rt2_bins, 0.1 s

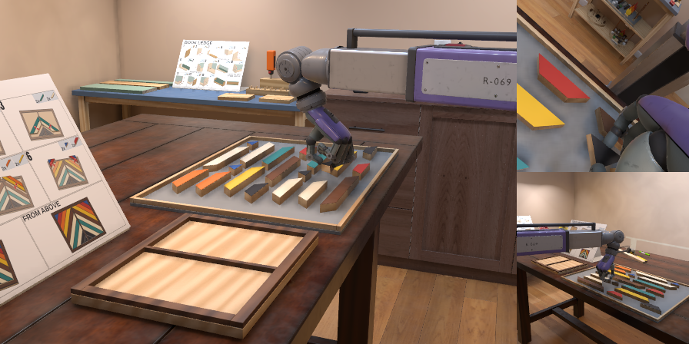R 578 -221 42, 21 0 -98, -98 -1 -21, 3, tips 18 29 105, 18 63 104, 7 33 80, -8 29 72, -17 31 63. Base. Camera 283 1054 392, 32 -91 -27, -94 -33 1

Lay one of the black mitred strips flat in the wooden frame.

0 127 142 131 128 127 146 255 128 128 128 128 128 128 128 128 127 128 128 127 128 128 128 128 128 128
